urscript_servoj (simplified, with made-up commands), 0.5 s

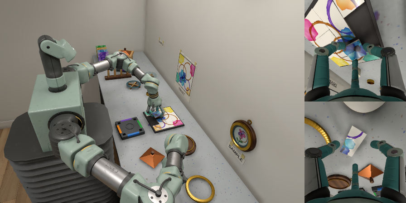R joints 88 58 -98 116 -125 98 76, 435 -292 58, 0 0 -100, -67 74 0, 84, tips 0 -50 147, 43 25 147, -44 25 147. L joints 89 38 -102 102 -131 88 -135, 543 187 46, 20 2 -98, -98 -6 -20, 50, tips 0 30 146, 30 -18 146, -30 -18 146. Torso joints 328. Base. Camera 141 -753 876, 29 76 -59, 95 -32 6
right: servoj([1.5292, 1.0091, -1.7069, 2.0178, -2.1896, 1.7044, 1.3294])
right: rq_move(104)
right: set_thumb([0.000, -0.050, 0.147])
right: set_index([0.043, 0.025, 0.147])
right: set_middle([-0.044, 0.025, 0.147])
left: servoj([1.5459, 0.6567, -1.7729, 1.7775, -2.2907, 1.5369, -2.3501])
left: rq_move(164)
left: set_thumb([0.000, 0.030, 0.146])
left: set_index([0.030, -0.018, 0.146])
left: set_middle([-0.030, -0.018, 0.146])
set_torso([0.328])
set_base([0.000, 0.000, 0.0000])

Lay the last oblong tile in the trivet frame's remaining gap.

right: servoj([1.4913, 1.0031, -1.7121, 2.0033, -2.2074, 1.6701, 1.3408])
right: rq_move(103)
right: set_index([0.044, 0.025, 0.146])
right: set_middle([-0.043, 0.025, 0.147])
left: servoj([1.5281, 0.6400, -1.7761, 1.7401, -2.3102, 1.5143, -2.3426])
left: rq_move(191)
left: set_thumb([0.000, 0.026, 0.145])
left: set_index([0.021, -0.016, 0.144])
left: set_middle([-0.021, -0.014, 0.144])
set_base([0.000, 0.000, -0.0005])
